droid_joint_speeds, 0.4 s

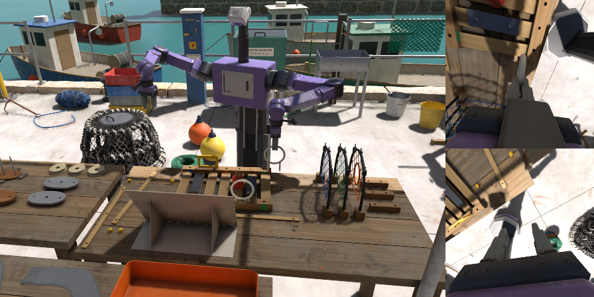R joints 142 62 44 101 78 107 -4, 488 -355 345, 0 1 -100, -1 -100 -1, 50. L joints 127 85 46 129 -62 -99 5, 381 327 201, -1 0 -100, -93 -36 1, 9. Torso joints 830. Base. Camera 1906 860 1033, -78 -42 -46, -47 88 -2

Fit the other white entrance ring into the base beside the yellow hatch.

[-0.01, 0.00, 0.00, -0.01, 0.00, -0.01, -0.01, 0.47, 0.00, 0.00, 0.00, 0.00, 0.00, 0.00, 0.01, 1.00, 0.000, 0.000, 0.000, -0.123]
